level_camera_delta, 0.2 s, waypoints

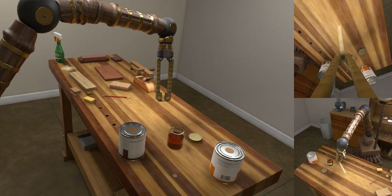R 119 508 1051, 4 95 -31, 99 0 12, 16. Camera 690, 4 44 90, 100 -8 0

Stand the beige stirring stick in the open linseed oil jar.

R512468475481494498495
